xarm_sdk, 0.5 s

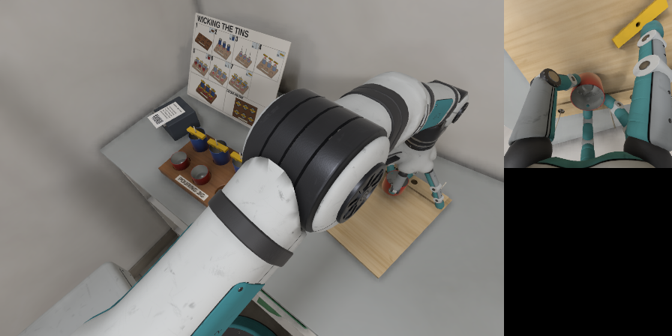R 760 -46 56, 0 0 -100, 97 23 0, 49, tips 0 -32 147, 103 -34 137, 19 26 147, -19 26 147, -102 -33 137. Base. Camera 269 -102 672, 36 49 -80, 69 -71 -12
arm.set_servo_cartesian([760.4, -46.4, 56.4, -179.9, 0.0, 103.4])
arm.set_gripper_position(265)
arm.move_thumb(0.0, -32.5, 147.0)
arm.move_index(103.3, -33.7, 137.3)
arm.move_middle(19.1, 26.5, 146.9)
arm.move_ring(-19.5, 26.3, 146.8)
arm.move_little(-102.5, -33.5, 137.4)
base.move(0.0, 0.0, 0.0)

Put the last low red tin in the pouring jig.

arm.set_servo_cartesian([690.3, 29.7, 88.2, -180.0, 0.2, 116.4])
arm.set_gripper_position(186)
arm.move_thumb(0.0, -25.8, 144.8)
arm.move_index(100.0, -32.9, 139.8)
arm.move_middle(15.4, 21.0, 144.9)
arm.move_ring(-15.5, 21.8, 145.4)
arm.move_little(-93.3, -30.8, 142.8)
base.move(-0.2, 0.0, 0.0)
